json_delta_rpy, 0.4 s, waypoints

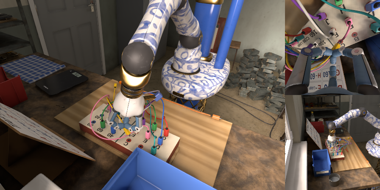R 631 6 101, -2 -19 -98, 91 41 -10, 1, tips 0 -8 133, 5 4 130, -8 7 133. Base. Camera 968 263 521, -71 -41 -58, -52 85 3

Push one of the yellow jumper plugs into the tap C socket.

{"arm": {"position": {"x": 0.9, "y": -1.3, "z": -6.2}, "rotation": {"roll": 2.5, "pitch": -0.3, "yaw": 0.0}, "grip": 0.00, "thumb": {"thumb_x": 0.0, "thumb_y": 6.0, "thumb_z": -4.0}, "index": {"index_x": -4.0, "index_y": -3.0, "index_z": -3.0}, "middle": {"middle_x": 7.0, "middle_y": -6.0, "middle_z": -6.0}}, "base": {"forward": 0.1, "left": 0.3, "turn_left": 0.0}}
